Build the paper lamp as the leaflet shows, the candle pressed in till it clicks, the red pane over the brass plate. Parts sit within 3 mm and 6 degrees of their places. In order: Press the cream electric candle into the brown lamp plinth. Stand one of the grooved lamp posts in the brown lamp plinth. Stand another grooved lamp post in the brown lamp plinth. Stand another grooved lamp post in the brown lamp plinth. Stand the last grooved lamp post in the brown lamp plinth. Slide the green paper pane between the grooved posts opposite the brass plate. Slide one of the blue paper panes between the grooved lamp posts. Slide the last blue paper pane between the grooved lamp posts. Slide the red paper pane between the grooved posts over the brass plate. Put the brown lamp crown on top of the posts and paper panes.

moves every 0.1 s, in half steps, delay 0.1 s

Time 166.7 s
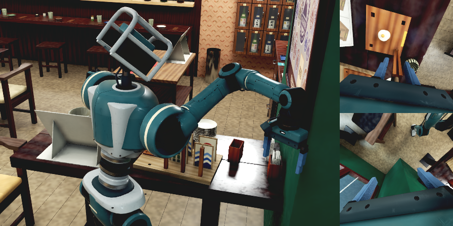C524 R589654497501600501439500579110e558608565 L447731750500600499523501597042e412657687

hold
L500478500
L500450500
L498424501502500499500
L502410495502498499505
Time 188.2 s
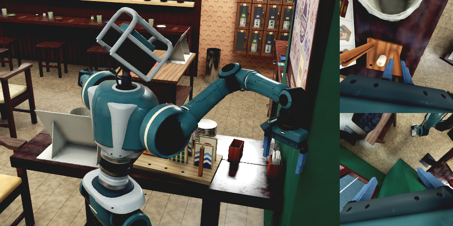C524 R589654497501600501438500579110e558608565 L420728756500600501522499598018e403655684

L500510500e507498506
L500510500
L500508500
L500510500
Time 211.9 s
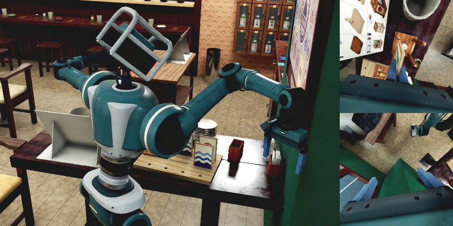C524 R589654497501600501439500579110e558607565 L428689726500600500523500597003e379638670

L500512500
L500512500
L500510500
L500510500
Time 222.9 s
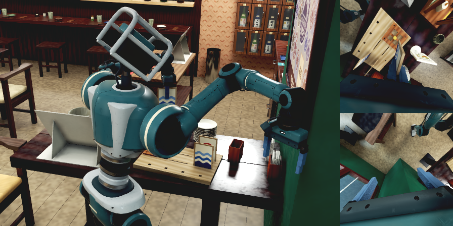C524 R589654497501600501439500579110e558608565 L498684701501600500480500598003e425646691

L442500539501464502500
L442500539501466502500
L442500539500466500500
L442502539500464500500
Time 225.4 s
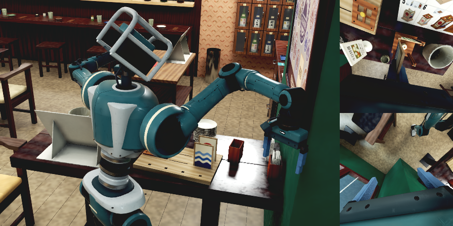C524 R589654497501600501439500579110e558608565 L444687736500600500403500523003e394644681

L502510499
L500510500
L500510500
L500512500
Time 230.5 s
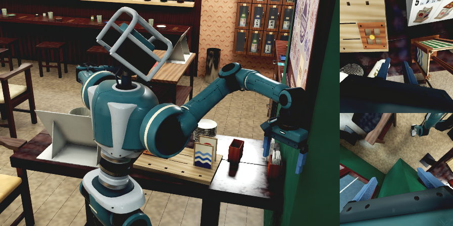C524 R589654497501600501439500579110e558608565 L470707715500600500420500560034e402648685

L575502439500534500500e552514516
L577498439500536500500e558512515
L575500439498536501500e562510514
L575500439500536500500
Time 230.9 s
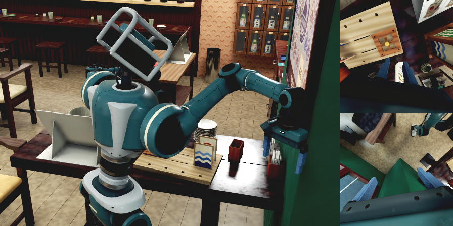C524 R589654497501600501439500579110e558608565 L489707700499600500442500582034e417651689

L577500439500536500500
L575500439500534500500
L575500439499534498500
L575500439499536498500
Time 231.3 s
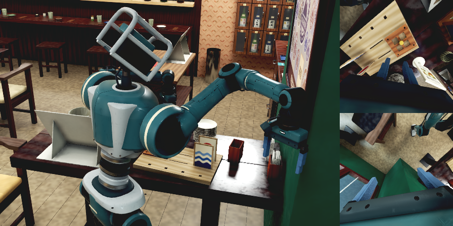C524 R589654497501600501439500579110e558608565 L504707689499600500463499593034e429653690

L575500439500536500500
L575500439500536500500e583500488
L575500439500534500500
L575500439500534500500
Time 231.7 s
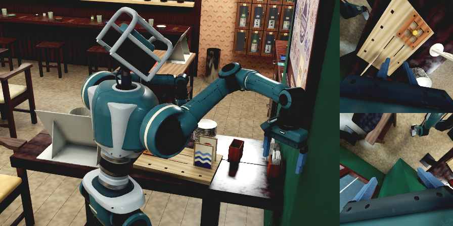C524 R589654497501600501439500579110e558608565 L521707675499600500491500600034e447655688

L577500439500536500500
L575502441500536500500
L574508442499534498500
L561532449501528497500
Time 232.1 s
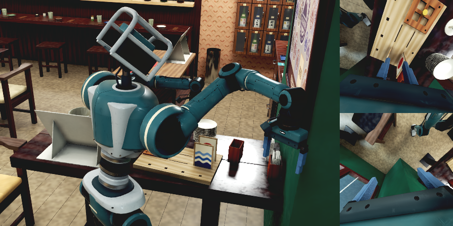C524 R589654497501600501439500579110e558608565 L537708662499600500518500598034e466655682

L545558462502522499500
L525560481500512500500
L509546494e505514491
L500524500
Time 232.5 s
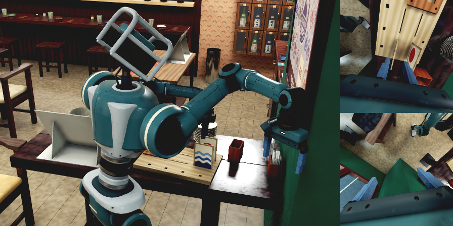C524 R589654497501600501439500579110e558608565 L548717653499600500534500594034e477660675

hold
hold
L500500500
L500504500
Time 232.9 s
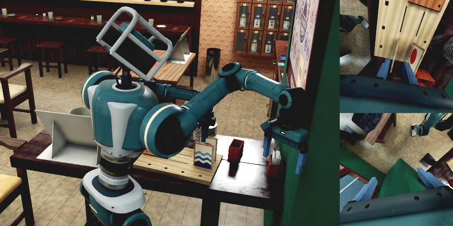C524 R589654497501600501438500579110e558607565 L548720653500600500534500594034e476660674

L500522500500502500500
L500544500
L500564500499502498500
L500572500
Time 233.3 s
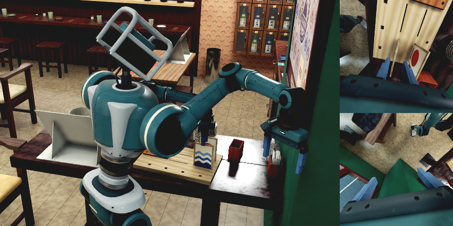C524 R589654497501600501439500579110e558607565 L548727653500600500535500594034e476663674

L500560500
L502542499
L500522500
L500506500
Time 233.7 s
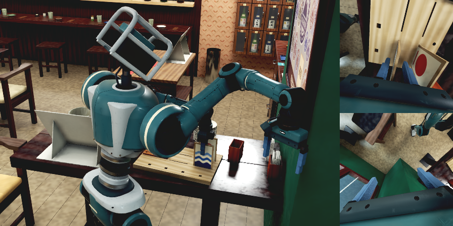C524 R589654497501600501439500579110e558607565 L548739653500600500536500593034e476669671

hold
L500500500500500500466
hold
hold
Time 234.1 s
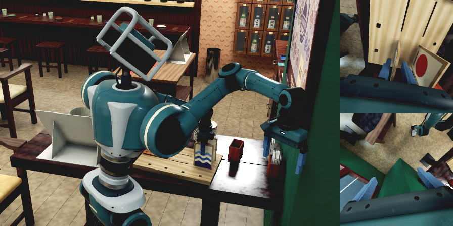C524 R589654497501600501439500579110e558607565 L548739653500600500536500593024e476670671

hold
hold
hold
hold
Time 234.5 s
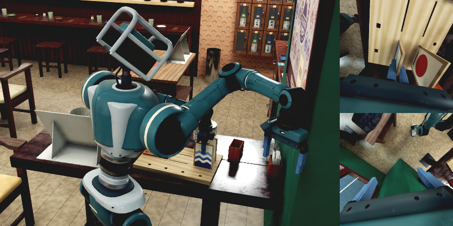C524 R589654497501600501439500579110e558607565 L548739653500600500536500593003e476670671

hold
L500476500
L500448500
L500422500e500460517
L500406500e502452516
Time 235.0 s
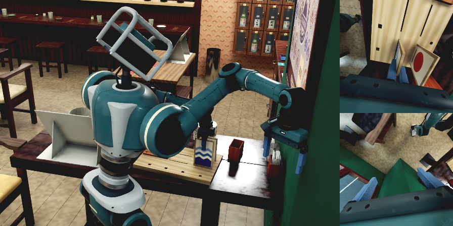C524 R589654497501600501438500579110e558608565 L548729653501600500536500593003e476665673

L500398500501500502500e503448514
L499394498
L497396499
L496396502500498500500
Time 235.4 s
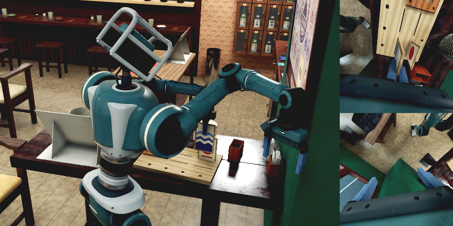C524 R589654497501600501439500579110e558608565 L548706653500600500536500593003e476654676

L487400510500494500500
L473408518501490502500
L450434536501482502500
L428460551500474500500
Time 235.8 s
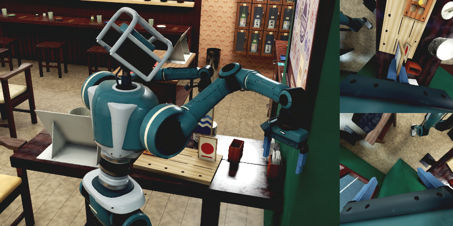C524 R589654497501600501439500579110e558608565 L542686658500600501528499596003e472645680

L416482558498468501500e416492543
L414496559498468501500
L415500561500466500500
L412502560500466500500
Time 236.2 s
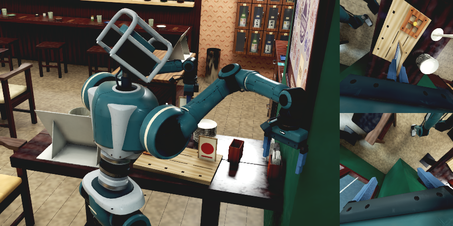C524 R589654497501600501439500579110e558608565 L523684671500600501503499600003e452645688

L412502560498468501500
L415500561499468503500
L415502561501468502500e406494504
L414500559500468500500
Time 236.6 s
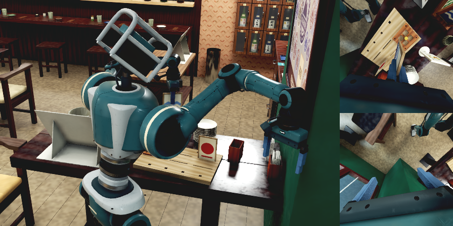C524 R589654497501600501439500579110e558608565 L503684684500600500478500598003e430645691

L414500559500468500500
L414502559500468500500
L415500561500466500500
L415500561499466503500
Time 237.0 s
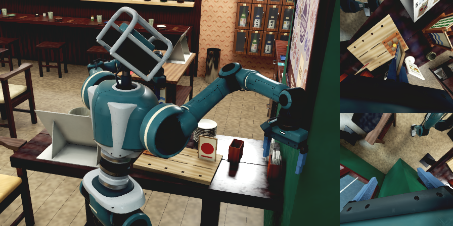C524 R589654497501600501438500579110e558607565 L486684695500600500457500590003e415645689

L412500560499468503500
L412500560500468500500
L414500559502468499500
L415500561500468500500
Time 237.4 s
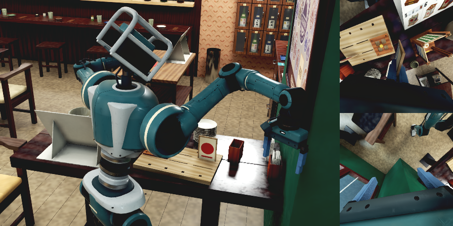C524 R589654497501600501439500579110e558607565 L466684709500600500435500576003e399644684

L415500561500468500500
L414500559501468502500
L414500559501468502500
L414500559500468500500
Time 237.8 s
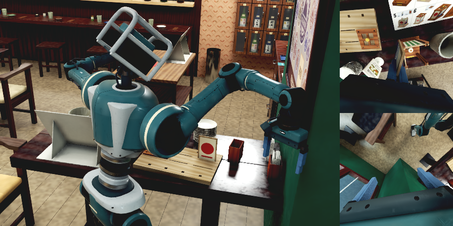C524 R589654497501600501439500579110e558607565 L445684724500600500417500555003e388642677

L414500559500468500500
L414500559500466500500
L418502557501468502500
L424502552501472502500
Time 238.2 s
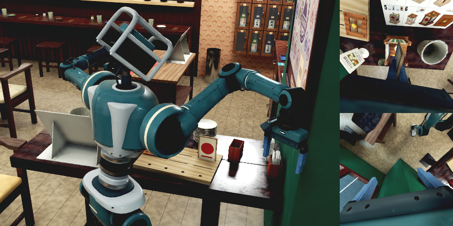C524 R589654497501600501439500579110e558607565 L428684735500600499406500535003e385641675

L446510537503480501500
L469516524503488501500
L487512510500494500500
hold
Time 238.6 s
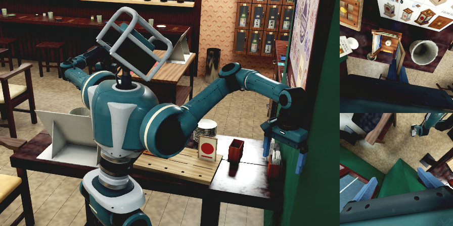C524 R589654497501600501439500579110e558607565 L417686742500600500403500522003e386641675

hold
L500500500
hold
L502504504
L502508506
L503510503
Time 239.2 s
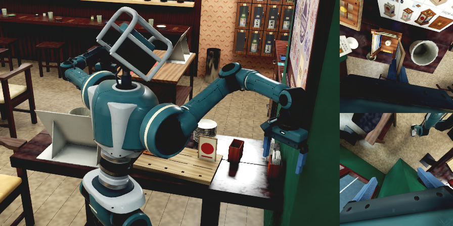C524 R589654497501600501439500579110e558607565 L417687743500600500402500522003e386641676

L503510501
L500510500
L500510500
L500512500
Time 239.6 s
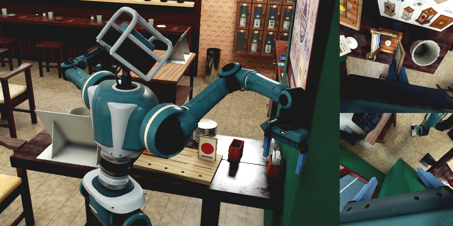C524 R589654497501600501439500579110e558607565 L418689743500600500403500522003e386641676

L500512500
L500510500
L500510500
L500510500
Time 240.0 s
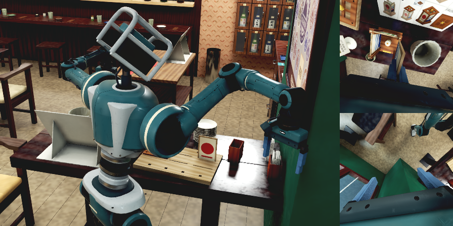C524 R589654497501600501438500579110e558607565 L418692743500600500403500522003e386641676

L500510500
hold
hold
hold
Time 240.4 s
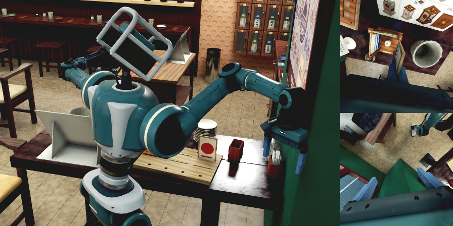C524 R589654497501600501439500579110e558607565 L418694743500600500403500522003e386642676

L500520500
L500542500
L500556500
L500562500
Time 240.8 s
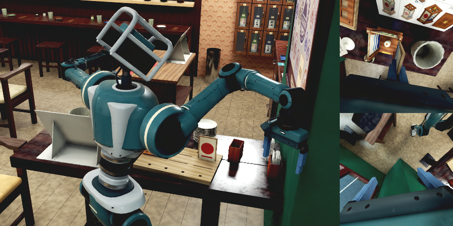C524 R589654497501600501439500579110e558607565 L418700743500600499403500522003e386642676

L502566499
L500566500
L500566500
L500564500
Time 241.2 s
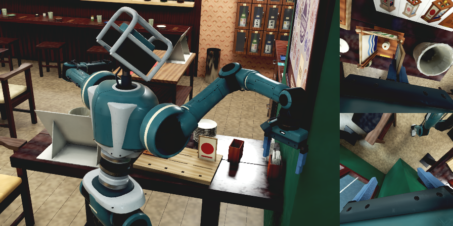C524 R589654497501600501439500579110e558607565 L418713743500600499403500522003e387643676

L500562500
L502558499
L500544500
L500530500
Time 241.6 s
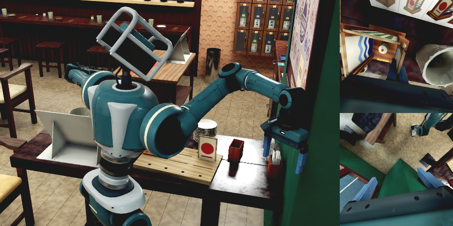C524 R589654497501600501439500579110e558607565 L418727743500600499402500522003e390646678

L500520500
L500514500
hold
hold
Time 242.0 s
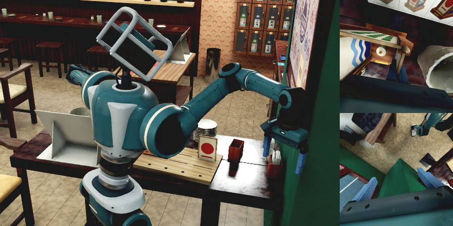C524 R589654497501600501439500579110e558607565 L418732743500600500402500522003e391647679

hold
L500502500500502500525
hold
hold
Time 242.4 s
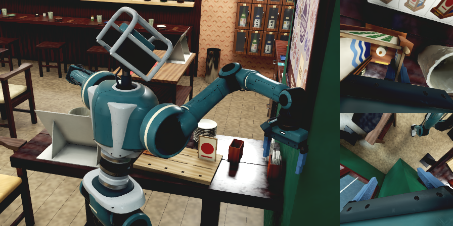C524 R589654497501600501439500579110e558607565 L417732743500600500403500523013e391647679

hold
hold
hold
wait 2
L500476500
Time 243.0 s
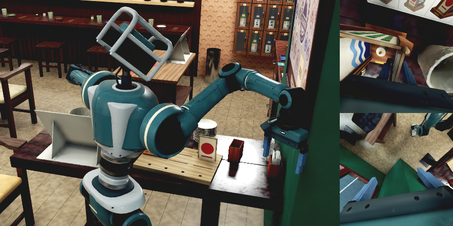C524 R589654497501600501438500579110e558607565 L417732743500600500403500523028e391647679

L500448500
L500424500
L505410496500500500506
L526414485500508500500
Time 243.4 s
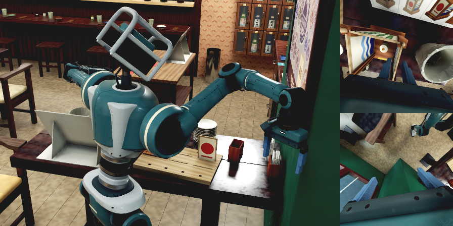C524 R589654497501600501439500579110e558607565 L418719743500600500403500523028e389645678

L553432472501520502500
L576462463501528502500
L588488456500530500500
L594500451497532499500
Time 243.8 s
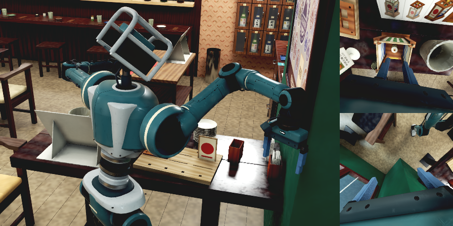C524 R589654497501600501439500579110e558607565 L434707735499600501409499541034e387643676

L594502451498534501500
L593500452500534500500
L593500452500532500500
L593500452500532500500
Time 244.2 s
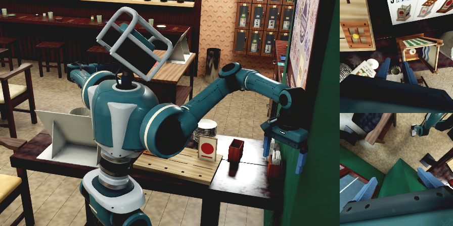C524 R589654497501600501438500579110e558607565 L452707725499600501420499561034e392645679

L593500453500532500500
L593500453499532498500e553514524
L594500451499534498500
L593498452500534500500
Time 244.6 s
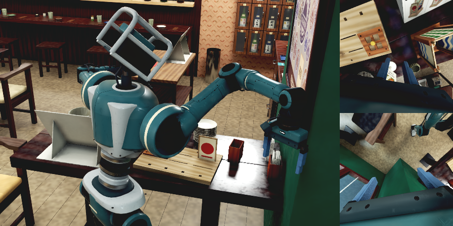C524 R589654497501600501439500579110e558608565 L475707713500600501441500581034e406650686

L593500452500532500500
L593500452500532500500
L593500452500532500500
L593500452500534500500
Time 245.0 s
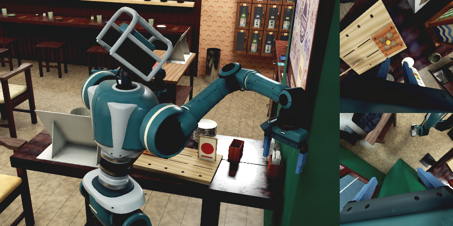C524 R589654497501600501439500579110e558608565 L493707704500600501460499592034e418653689

L593500452500534500500
L593500452500532500500e588502499
L593500452500532500500
L593498452499532498500
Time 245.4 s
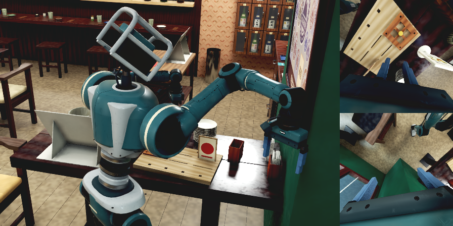C524 R589654497501600501438500579110e558608565 L514707693499600500485500599034e437656690

L593500452500532500500
L593500452502534499500
L593500452502534499500
L593504452500532500500
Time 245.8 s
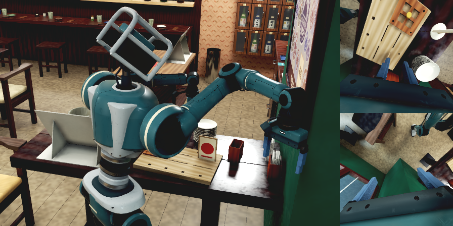C524 R589654497501600501439500579110e558608565 L538707681499600501514499599034e463656683

L589512453499530498500
L573536462499526498500
L553558472502520499500
L529560486502510499500
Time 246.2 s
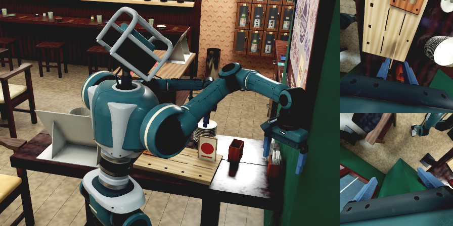C524 R589654497501600501439500579110e558608565 L554714672499600500533500594034e479659673

L509548496
L501526502499500498500
hold
hold
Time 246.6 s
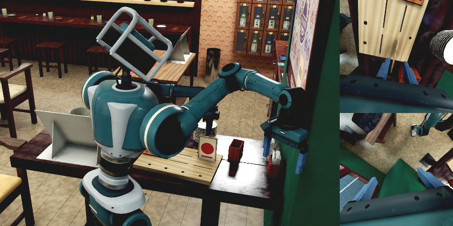C524 R589654497501600501438500579110e558608565 L555721672500600500535500594034e480662671

hold
L500522500e499504498
L498546501e500514496
L497564499e502526488
L499572498e504530483
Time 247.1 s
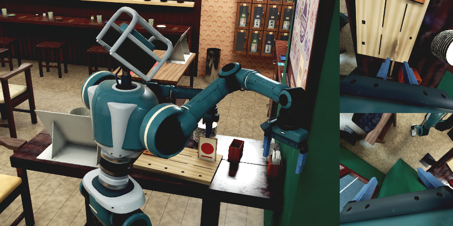C524 R589654497501600501438500579110e558608565 L555726672500600500535500594034e480663671

L502562499
L501544502
L500520500
hold
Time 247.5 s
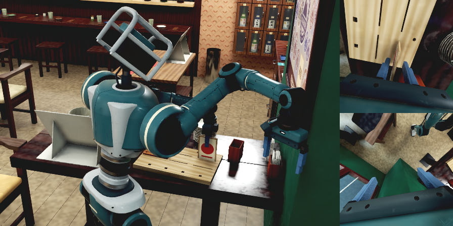C524 R589654497501600501439500579110e558607565 L555739672500600500535500594034e482668667

L500500500
L500500500500500500466
hold
hold
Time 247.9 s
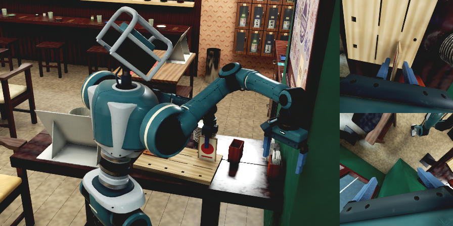C524 R589654497501600501439500579110e558607565 L555740672500600500535500594027e482669667

hold
hold
hold
hold
